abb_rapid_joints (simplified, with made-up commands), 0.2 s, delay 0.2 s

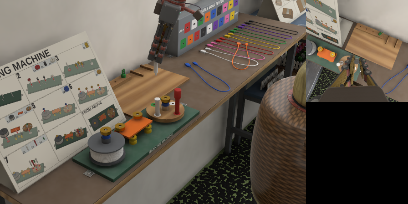R joints -6 -6 32 112 12 26 -27, 522 80 191, 26 12 -96, 39 -92 -1, 15. Torso joints 258. Base. Camera -178 1136 761, 48 -71 -51, -83 -56 0
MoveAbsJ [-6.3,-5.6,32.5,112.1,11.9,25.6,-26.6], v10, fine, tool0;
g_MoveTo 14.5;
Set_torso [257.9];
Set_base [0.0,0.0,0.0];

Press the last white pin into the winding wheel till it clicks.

MoveAbsJ [-6.5,-12.4,33.3,119.4,12.5,25.2,-28.6], v150, fine, tool0;
g_MoveTo 0.2;
Set_base [-0.1,0.0,0.0];
